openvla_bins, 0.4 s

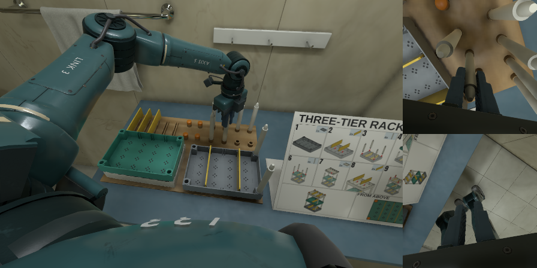R 390 168 253, 0 68 74, 58 60 -55, 14. L 92 -43 632, 0 68 73, 74 -49 46, 16. Base. Head 29 47. Camera 553, 0 -68 -73

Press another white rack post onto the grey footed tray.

128 128 128 128 128 128 32 128 117 108 128 128 128 0 128 128 128 128 128
